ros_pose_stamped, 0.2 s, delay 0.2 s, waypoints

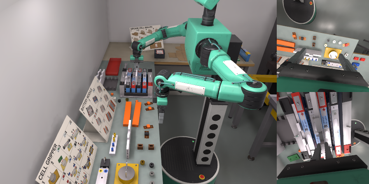R 504 -289 202, 0 -1 -100, -100 1 0, 13. L 354 505 352, 0 0 -100, 0 100 0, 110. Base. Camera 448 1378 1056, 2 -84 -55, -100 -3 1
right_pose: {position: {x: 0.5041, y: -0.2889, z: 0.2020}, orientation: {x: 0.705, y: -0.709, z: 0.002, w: 0.003}}
right_gripper: {position: 0.0129}
left_pose: {position: {x: 0.3537, y: 0.5046, z: 0.3521}, orientation: {x: 0.000, y: 1.000, z: -0.001, w: 0.001}}
left_gripper: {position: 0.1100}
base: {forward: 0.0000, left: 0.0000, turn_left: 0.000}

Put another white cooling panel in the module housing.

right_pose: {position: {x: 0.5033, y: -0.2889, z: 0.2019}, orientation: {x: 0.705, y: -0.710, z: 0.001, w: 0.008}}
right_gripper: {position: 0.0000}
left_pose: {position: {x: 0.3537, y: 0.5042, z: 0.3522}, orientation: {x: 0.000, y: 1.000, z: 0.001, w: -0.001}}
base: {forward: 0.0001, left: 0.0001, turn_left: 0.000}
